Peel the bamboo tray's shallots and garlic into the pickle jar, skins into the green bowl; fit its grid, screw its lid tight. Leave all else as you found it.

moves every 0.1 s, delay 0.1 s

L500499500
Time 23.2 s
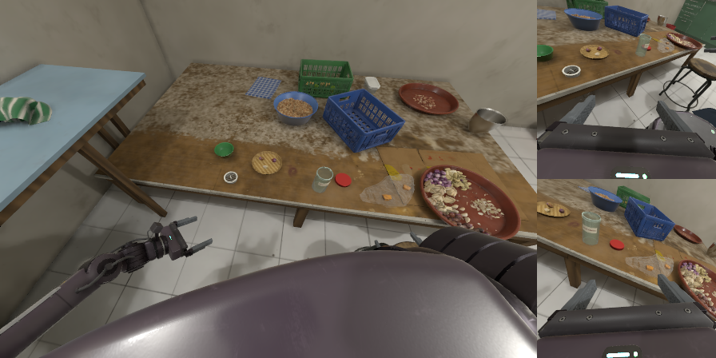C556 R617667301506544589591460513110e559601200 L440666308569548555566490426110e382586210 E485556

R496498502502496497500 L497494501500501500500
R490494505505489492500 L493485503501502501500
R482490509508482486500 L487474507501503503500
R474486514512476480500 L481465510501504504500
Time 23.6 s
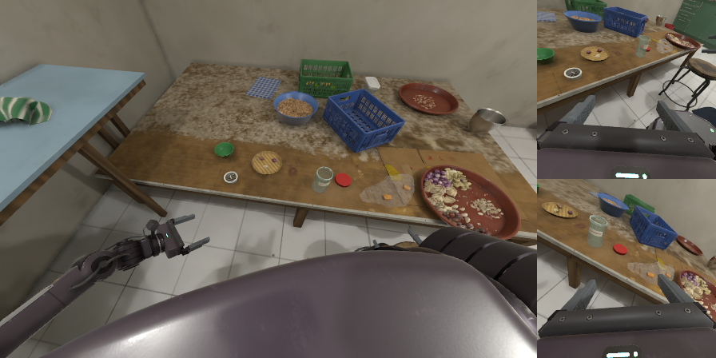C556 R614665303500539592585451521110e561601199 L438662309569548553565491424110e381584210 E485556

R471484515516473477500 L477460511501504504500
R470484514518474475500 L476458512501503504500
R471484514520476474500 L477459512500501504500
R471484513521477474500 L477459512500499504500
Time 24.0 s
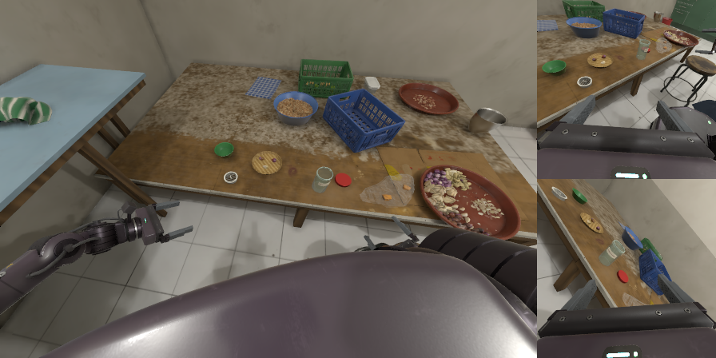C556 R600658310474521594550419532110e572598200 L428644314569552551561496421110e376573211 E485556

R472485512522479474500 L476458513500498504500
R472485512524481474500 L477459513499497504500
R472485512525483473500 L477459513500495503500
R473486511526484473500 L476459512500494502500
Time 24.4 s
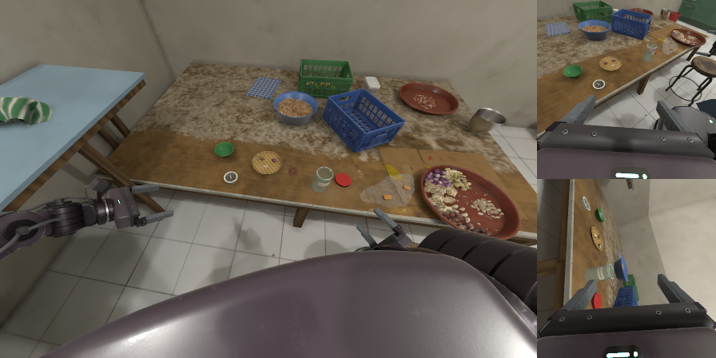C556 R588652315450504587505400507110e587596205 L417626320563557553565499424110e373562211 E485556

R473486511528485474500 L479463511500494501500
R474486511529486475500 L485472509500495500500
R474486510529487475500 L491483505
R475487510530488475500e529488525
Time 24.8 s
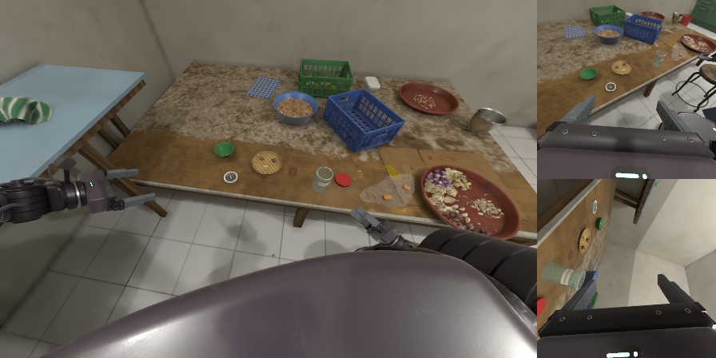C556 R575645320431493572470412463110e600594213 L409612325558558558571500429110e372554210 E485556

R475487510531489476500e527488526
R475487510531490477500e523489527 L500499499
R475488510532491478500e520490527 L500499499
R475489510532492478500e520489528
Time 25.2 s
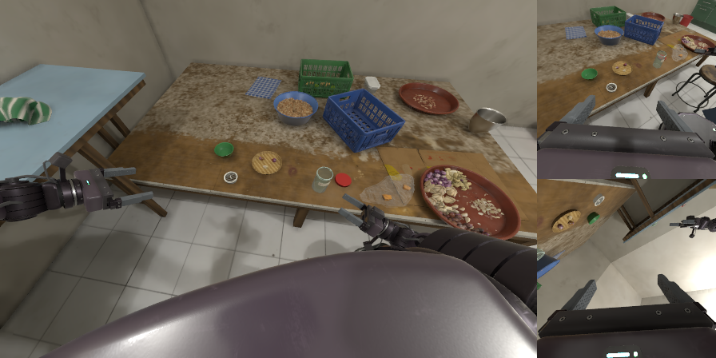C556 R564640325417490555454455423110e612589225 L408611325558557558571500429110e372554209 E485556

R475489510533492478500e518487529
R476489510534492479500
R476489510534492480500
R476489510534492480500
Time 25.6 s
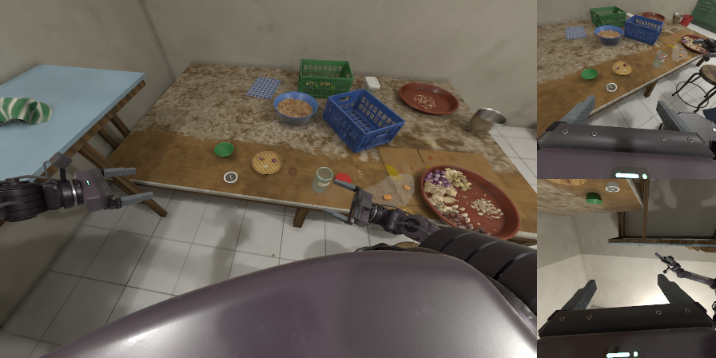C556 R553636329408494540460515410110e620584238 L408611325558557558571500429110e372553209 E485556

R476489511534492480500
R476490511534493481500
R476489511535493481500
R476489512535492481500
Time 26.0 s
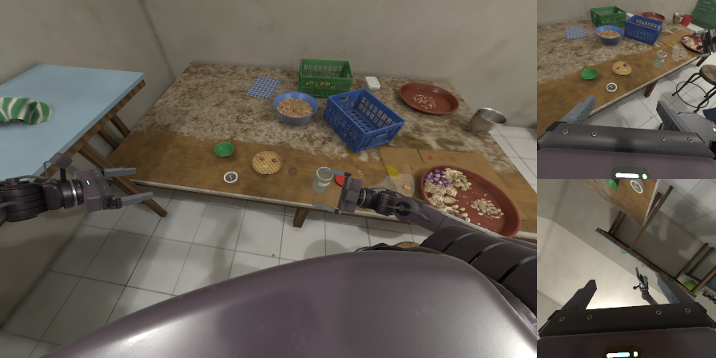C556 R542631334404504528482568429110e625576252 L408611325558558558571500429110e372553209 E485556

R476490512535491482500
R477490512535492482500
R477489513535492482500
R476489513535491482500
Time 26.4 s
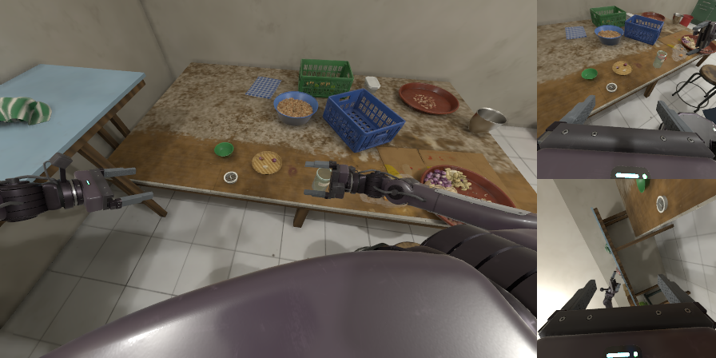C556 R529626341404520521516597482110e627565268 L408611325558558558571500429110e372553209 E485556

R476489513535490482500
R476489513534490482500
R476489514534489481500
R476489515534489481500
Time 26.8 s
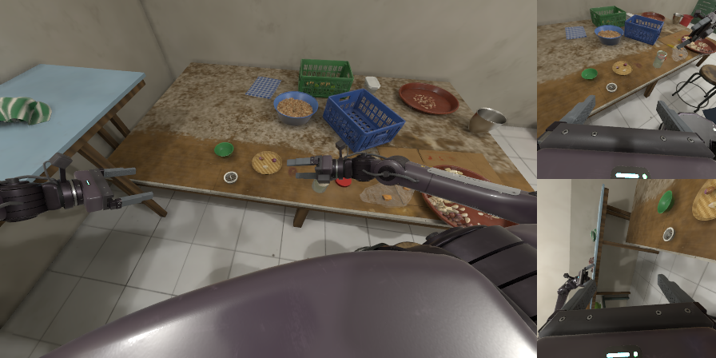C556 R520622346408534521539587530110e625565274 L408611325558558558571500429110e373553209 E485556

R475488515534489481500
R474487516534488480500
R474486517533487480500
R474486518532487479500
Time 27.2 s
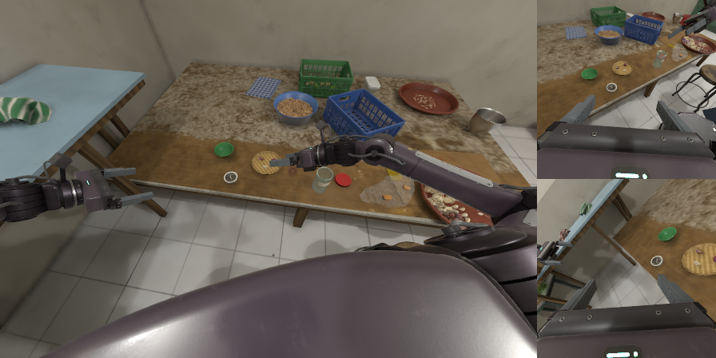C556 R507617355418550527549539578110e618576283 L408611325558558558571500429110e373553209 E485556

R477488515527489482500
R482490512521491486500
R490493507513495491500
hold
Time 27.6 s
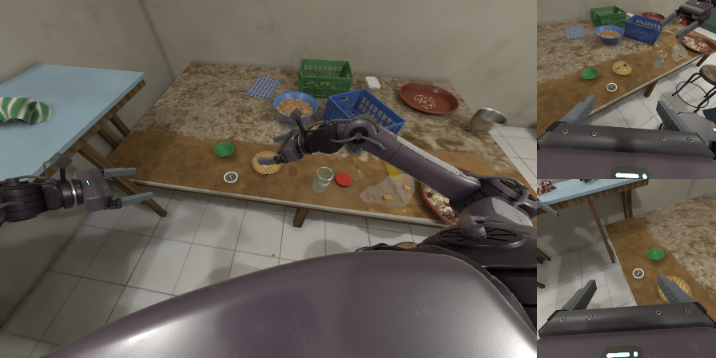C556 R499613360425557534542502591110e612580291 L408611325558557558571500429110e373553209 E485556

hold
hold
hold
R500499500500500500500
hold
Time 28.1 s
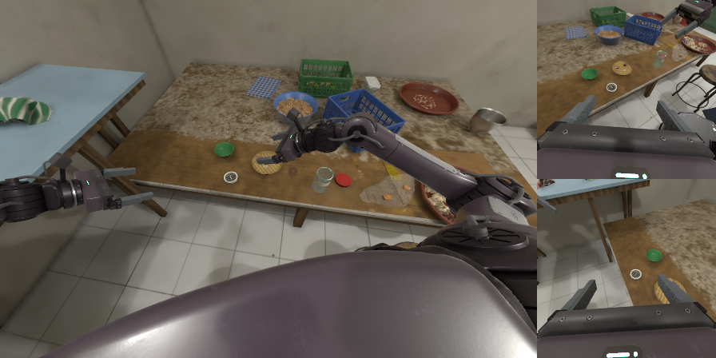C556 R499613360426557534542500591110e611581293 L408611325558557558571500429110e373553209 E485556

L501498498
hold
L501499498
hold
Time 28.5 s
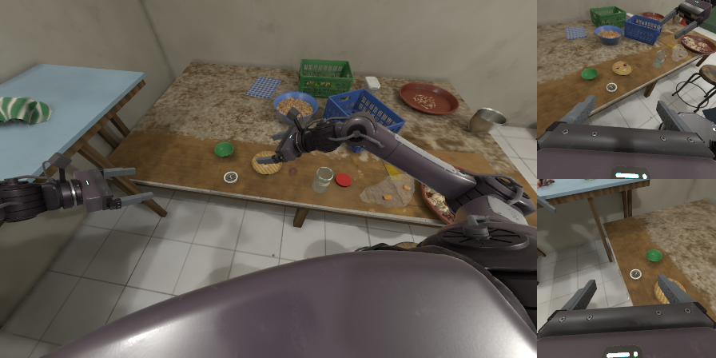C556 R498613360426558534542500591110e611581293 L408611324558558558571500429110e373552209 E485556

hold
E503499
E521496
E548491
E571487
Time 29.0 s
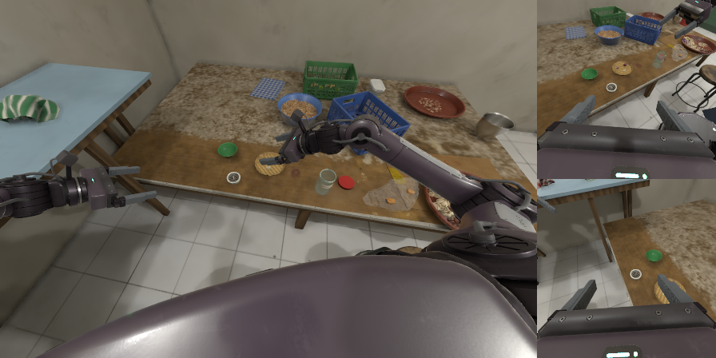C556 R504613360427557538546500589110e613581287 L413611328561557555567500426110e372552215 E488555

R501500499 E574487
E554490
hold
hold
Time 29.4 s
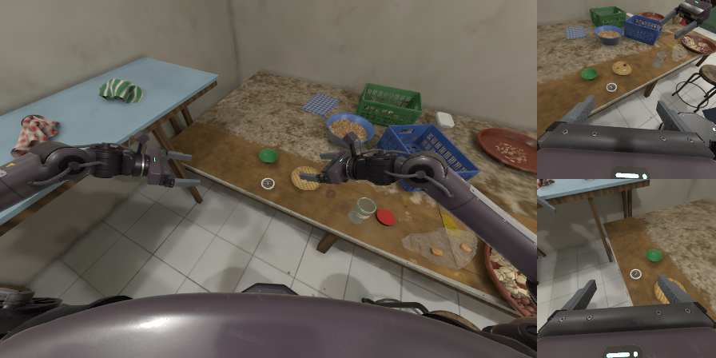C553 R539614354441557556569500572110e624582253 L442612349574557536544500410110e371553251 E504552

hold
hold
hold
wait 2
B504499496
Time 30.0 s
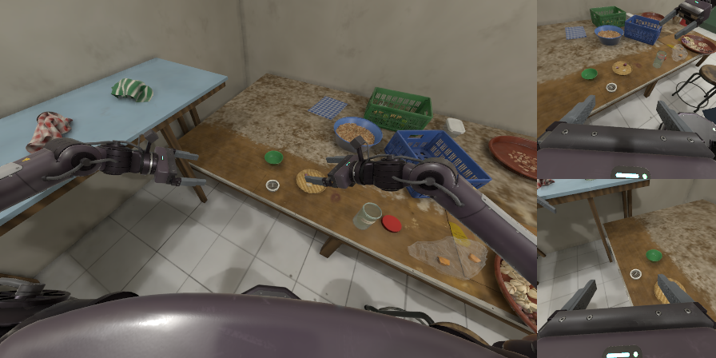C553 R542614353442557558571500571110e624582250 L445612350574557534542500409110e372553254 E505552

B512498489
B522497480
L502501501500499500500 B531495471
B538493463
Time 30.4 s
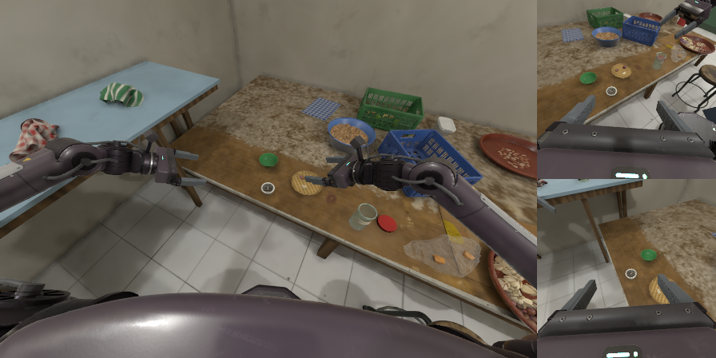C552 R542614353442557558571500571110e624582251 L445612351574557535542500409110e371554252 E505552

L501499499 B544491457
B549490453
B551490452
B551490451
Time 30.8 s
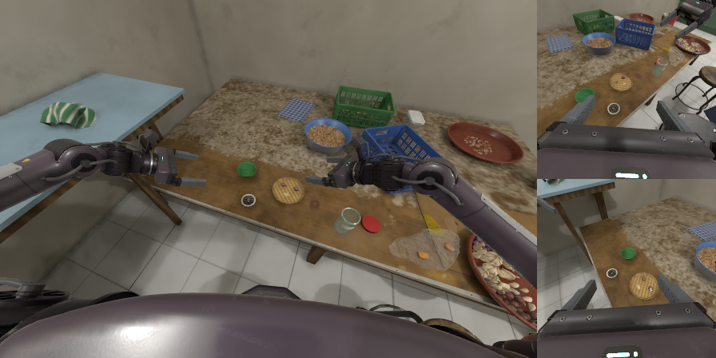C553 R542614353442558558571500571110e623582250 L445612350574557535543500410110e371553248 E505552

B550490452
B547491454
B542492459
B536493466
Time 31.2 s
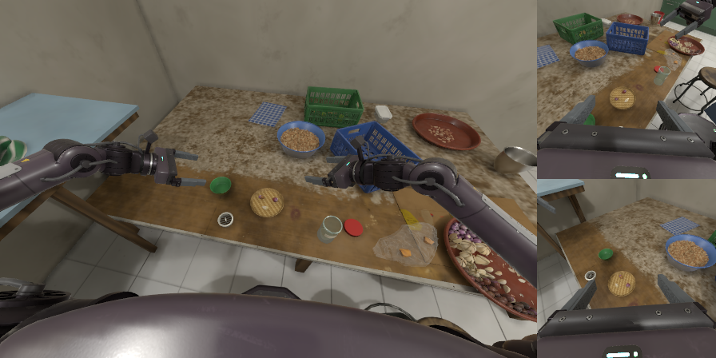C553 R542614352442558558571500571110e623582249 L445612349574557535543500410110e370552248 E505552

B528495473
B519497482
B509499491
hold
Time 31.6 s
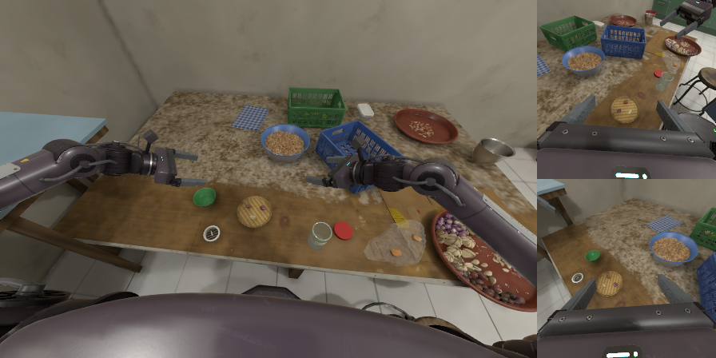C553 R542614352442557558571500571110e624581249 L445612349574557535543500410110e371551251 E505552

hold
hold
hold
hold
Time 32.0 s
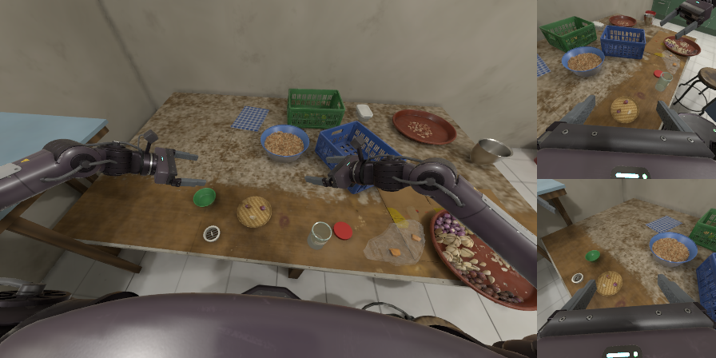C553 R542614353442557558571500571110e624582251 L445612350574557535543500410110e372552254 E505552

hold
hold
hold
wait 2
R500501499 L500501499
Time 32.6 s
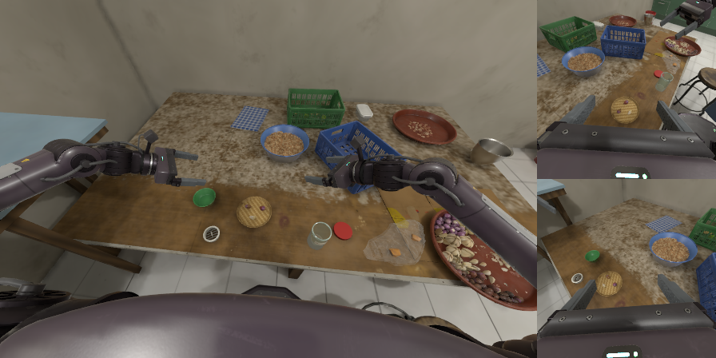C553 R542614353442557558571500571110e624582250 L445612350574557535543500410110e372552253 E505552

R500505499e499507501 L500505499e500509501
R500511499e499513501 L500510498e500514501
R501516499e500517501 L500514498e500519500
R501519499e500520501 L500520498e500523501
